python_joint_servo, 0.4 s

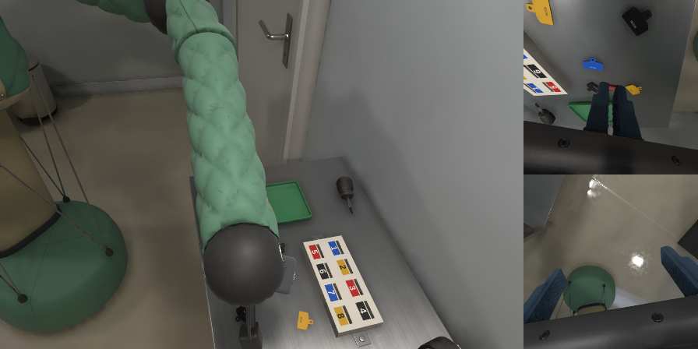R joints 78 57 -60 100 -94 110 -140, 784 -407 1088, 0 0 -100, 0 -100 0, 110. L joints 95 1 -110 50 94 -104 -25, 955 -22 931, -15 46 -87, -95 -31 0, 7. Torso joints 636. Camera 1093 -296 1450, -33 63 -70, 86 51 5
right.servo_j([1.355, 0.991, -1.046, 1.742, -1.643, 1.922, -2.437])
right.gripper.move(0.110)
left.servo_j([1.653, 0.018, -1.921, 0.876, 1.642, -1.812, -0.440])
left.gripper.move(0.007)
torso.move(0.636)

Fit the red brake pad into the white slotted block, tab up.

right.servo_j([1.353, 0.993, -1.046, 1.742, -1.643, 1.921, -2.438])
left.servo_j([1.639, 0.161, -1.805, 0.931, 1.750, -1.670, -0.024])
left.gripper.move(0.000)
